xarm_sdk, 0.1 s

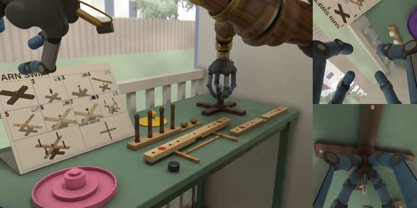R 556 -578 77, 1 0 -100, -73 69 0, 26, tips 0 -23 178, 23 0 178, 0 23 179, -23 -1 179. L 504 420 357, 81 0 -58, -57 -14 -81, 70, tips 0 45 179, 45 0 179, 0 -45 179, -45 0 179. Base. Camera -20 666 382, 60 -76 -25, -79 -62 0
right.set_servo_cartesian([555.7, -577.9, 77.1, -179.7, 0.3, -133.5])
right.set_gripper_position(113)
right.move_thumb(0.0, -22.8, 178.1)
right.move_index(22.8, -0.2, 178.3)
right.move_middle(0.0, 22.8, 178.9)
right.move_ring(-22.8, -0.8, 178.8)
left.set_servo_cartesian([503.8, 419.7, 356.7, -125.7, -6.6, -85.2])
left.set_gripper_position(303)
left.move_thumb(0.0, 44.6, 178.9)
left.move_index(44.7, 0.0, 179.1)
left.move_middle(0.0, -44.5, 178.8)
left.move_ring(-44.6, 0.0, 178.9)
base.move(0.0, 0.0, 0.0)

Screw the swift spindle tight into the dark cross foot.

right.set_servo_cartesian([556.0, -577.8, 78.2, -179.8, 0.3, -137.0])
right.set_gripper_position(50)
right.move_thumb(0.0, -11.7, 171.7)
right.move_index(6.2, 0.6, 168.8)
right.move_middle(-1.5, 4.8, 169.9)
right.move_ring(-4.7, -0.4, 169.6)
left.set_servo_cartesian([503.6, 419.6, 356.8, -125.7, -6.7, -85.2])
left.set_gripper_position(304)
left.move_thumb(0.0, 45.1, 179.5)
left.move_index(44.5, 0.0, 179.2)
left.move_middle(0.0, -44.9, 179.3)
left.move_ring(-44.9, 0.0, 179.3)
base.move(0.0, 0.1, 0.0)
